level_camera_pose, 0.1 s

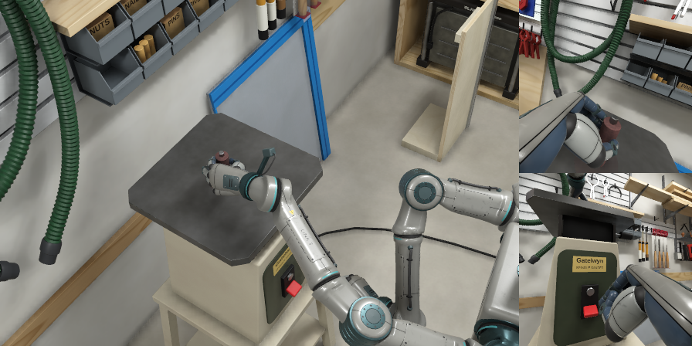R 84 1597 968, -82 55 17, -20 -56 81, 0, tips 22 45 80, 18 50 119, 6 36 87, -9 31 78, -20 32 71. L -170 1248 1142, -13 49 86, 99 14 7, 27, tips 16 -25 122, 21 -68 123, 4 -67 123, -12 -60 119, -27 -62 108. Camera 2379, -5 75 66, 100 6 0
R521899492418555517480444581000t500500500i500500500m500500500r500500500l500500500 L457812535487549586599514507027t500500500i500500500m500500500r500500500l500500500

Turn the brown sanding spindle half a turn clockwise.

Rt500501501l501500501 L458812536501549587598515490012t500481494i499515497m500507498r500501500
